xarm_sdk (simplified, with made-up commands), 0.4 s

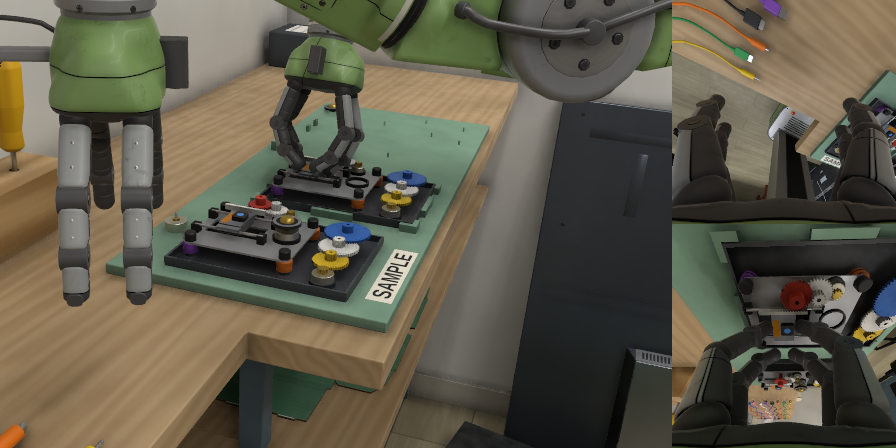R 478 -33 55, -2 33 -94, -100 -8 -1, 23, tips 18 -19 146, 18 19 147, -18 12 145, -18 -12 145. L 434 404 143, 0 0 -100, 51 -86 0, 126, tips 18 74 147, 18 -74 147, -18 -74 147, -18 74 147. Base. Camera 120 814 374, 32 -86 -40, -92 -38 6
right.set_servo_cartesian([478.0, -33.3, 54.8, -179.5, 19.5, -85.1])
right.set_gripper_position(152)
right.move_thumb(18.2, -19.1, 146.4)
right.move_index(18.4, 19.4, 146.8)
right.move_middle(-18.4, 11.9, 144.8)
right.move_ring(-18.4, -11.7, 144.9)
left.set_servo_cartesian([434.3, 403.6, 142.6, 179.9, 0.2, 30.8])
left.set_gripper_position(850)
left.move_thumb(18.4, 74.0, 146.6)
left.move_index(18.4, -74.1, 146.5)
left.move_middle(-18.4, -74.1, 146.5)
left.move_ring(-18.4, 74.1, 146.5)
base.move(0.0, 0.0, 0.0)

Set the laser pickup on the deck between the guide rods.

right.set_servo_cartesian([477.9, -33.3, 54.8, -179.5, 19.5, -85.1])
right.set_gripper_position(200)
right.move_thumb(18.2, -22.1, 146.5)
right.move_index(18.4, 22.4, 146.9)
right.move_middle(-18.4, 16.0, 144.8)
right.move_ring(-18.4, -15.8, 144.9)
left.set_servo_cartesian([434.1, 403.6, 142.7, 179.9, 0.2, 30.8])
base.move(0.0, 0.1, 0.0)
